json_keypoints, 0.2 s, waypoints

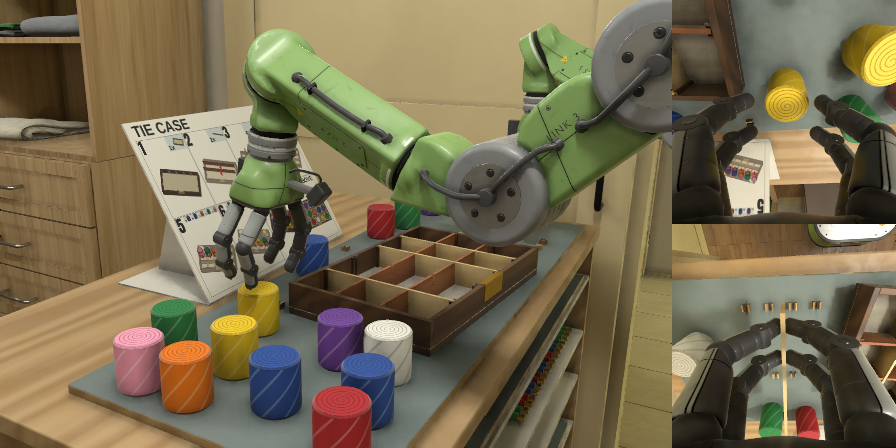R 397 -384 116, 0 0 -100, 2 100 0, 0, tips 19 -7 145, 18 6 146, -18 6 146, -18 -7 146. L 619 128 104, 16 -2 -99, 11 99 0, 57, tips 18 36 146, 18 -36 147, -18 -36 147, -18 36 147. Base. Camera 129 771 386, 49 -83 -27, -86 -51 0
{"right": {"points": [397.0, -384.0, 235.8, 397.2, -394.4, 115.9, 397.6, -374.4, 115.8], "thumb": [18.6, -6.8, 145.3], "index": [18.4, 6.3, 145.6], "middle": [-18.4, 6.3, 145.7], "ring": [-18.4, -7.0, 145.5]}, "left": {"points": [599.8, 130.8, 222.1, 622.8, 166.5, 103.5, 614.3, 90.3, 103.7], "thumb": [18.5, 36.2, 146.5], "index": [18.4, -36.4, 146.5], "middle": [-18.4, -36.0, 146.6], "ring": [-18.4, 36.4, 146.7]}, "base": [0.0, 0.0, 0.000]}

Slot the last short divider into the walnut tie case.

{"right": {"points": [417.2, -288.0, 237.0, 417.1, -297.8, 117.0, 417.4, -277.6, 117.0], "thumb": [18.5, 19.4, 128.6], "index": [18.4, -31.5, 117.7], "middle": [-18.4, -31.5, 117.7], "ring": [-18.4, 30.4, 118.3]}, "left": {"points": [600.0, 131.6, 222.2, 623.0, 167.2, 103.6, 614.5, 91.1, 103.9], "thumb": [18.5, 36.1, 146.5], "index": [18.4, -36.7, 146.5], "middle": [-18.4, -36.1, 146.7], "ring": [-18.4, 36.8, 146.8]}, "base": [-0.3, 0.0, 0.000]}
